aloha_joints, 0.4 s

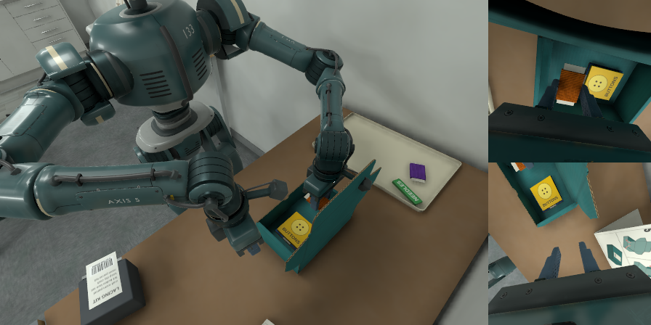R joints 100 34 -103 91 99 -73 -19, 516 -122 996, 8 14 -99, 96 -26 4, 36. L joints 67 27 -78 81 70 -89 53, 515 125 867, 0 0 -100, 1 -100 0, 41. Torso joints 420. Base. Camera 703 -227 1459, -56 37 -74, 64 76 -11
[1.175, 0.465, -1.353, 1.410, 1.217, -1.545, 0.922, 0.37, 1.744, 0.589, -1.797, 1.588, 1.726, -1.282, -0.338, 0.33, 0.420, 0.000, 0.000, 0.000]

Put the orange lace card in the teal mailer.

[1.073, 0.417, -1.386, 1.294, 1.139, -1.415, 0.871, 0.26, 1.744, 0.589, -1.797, 1.588, 1.726, -1.282, -0.338, 0.33, 0.421, 0.000, 0.000, 0.000]
